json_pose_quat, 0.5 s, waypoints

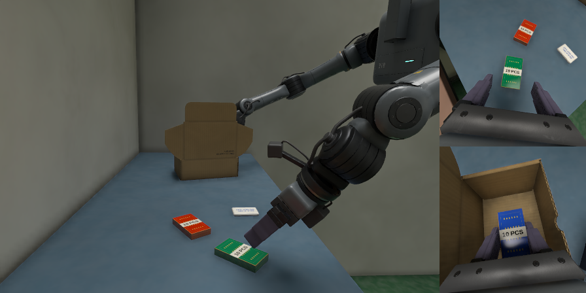R 706 -212 45, 58 15 -80, 26 -97 0, 53. L 601 437 82, 47 -42 -78, -65 -76 1, 81. Base. Camera 723 914 325, -6 -98 -18, -100 6 3
{"right": {"position": [0.706, -0.212, 0.045], "rotation": [0.041, -0.941, -0.123, -0.312], "gripper": 0.053}, "left": {"position": [0.601, 0.437, 0.082], "rotation": [0.120, 0.883, -0.328, 0.313], "gripper": 0.081}, "base": [0.000, 0.000, 0.000]}

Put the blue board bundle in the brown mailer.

{"right": {"position": [0.706, -0.212, 0.023], "rotation": [0.040, -0.941, -0.118, -0.313], "gripper": 0.069}, "left": {"position": [0.601, 0.436, 0.082]}}
